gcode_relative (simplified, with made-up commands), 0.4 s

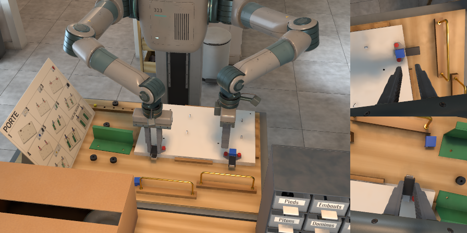R 673 12 879, 0 0 -100, 0 -100 0, 24. L 657 261 932, 0 0 -100, 100 1 0, 32. Base. Camera 1726 241 1935, -76 -11 -65, -14 99 -1

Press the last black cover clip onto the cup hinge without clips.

T1 G91 G1 X0.0 Y0.7 Z-6.3 A0.0 B0.0 C0.0 S0.1
